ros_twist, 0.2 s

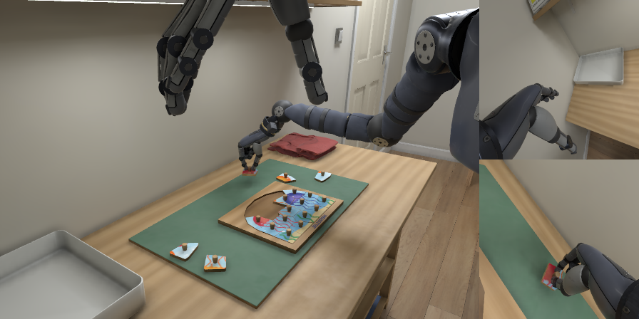R 391 -674 67, 0 0 -100, 94 -35 1, 2, tips 15 34 124, 16 58 126, 6 44 69, -10 40 61, -21 39 55. L 507 137 483, 0 0 -100, -100 0 0, 96, tips 15 12 123, 21 -106 124, 4 -106 125, -13 -107 122, -28 -104 102. Base. Camera 549 435 543, -10 -92 -37, -99 12 -1

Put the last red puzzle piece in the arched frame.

right_twist: {linear: {x: -0.018, y: 0.213, z: 0.042}, angular: {x: 0.02, y: 0.02, z: -0.31}}
right_gripper: {position: 0.000}
right_thumb: {thumb_x: 0.000, thumb_y: 0.000, thumb_z: 0.000}
right_index: {index_x: 0.001, index_y: -0.007, index_z: 0.003}
right_middle: {middle_x: 0.000, middle_y: 0.000, middle_z: -0.008}
right_ring: {ring_x: 0.000, ring_y: 0.005, ring_z: -0.003}
right_little: {little_x: 0.000, little_y: 0.000, little_z: 0.000}
left_twist: {linear: {x: 0.000, y: 0.000, z: 0.000}, angular: {x: 0.00, y: 0.00, z: 0.00}}
left_gripper: {position: 0.096}
left_thumb: {thumb_x: 0.000, thumb_y: 0.000, thumb_z: 0.000}
left_index: {index_x: 0.000, index_y: 0.000, index_z: 0.000}
left_middle: {middle_x: 0.000, middle_y: 0.000, middle_z: 0.000}
left_ring: {ring_x: 0.000, ring_y: 0.000, ring_z: 0.000}
left_little: {little_x: 0.000, little_y: 0.000, little_z: 0.000}
cmd_vel: {linear: {x: 0.000, y: 0.000}, angular: {z: 0.00}}
